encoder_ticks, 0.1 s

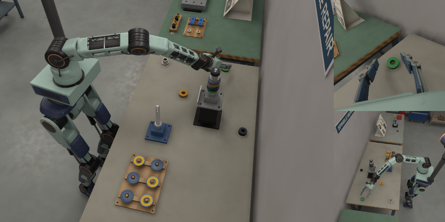R joints -15 72 27 64 68 17 65, 669 520 927, 32 77 -55, 92 -38 1, 72. Torso joints 425. Base. Camera 856 -799 2061, -24 59 -77, 93 37 0
1876,2873,2356,2773,2825,2246,2791,72,425,0,0,2048

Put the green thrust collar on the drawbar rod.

1843,2926,2329,2695,2810,2265,2821,72,425,0,0,2048
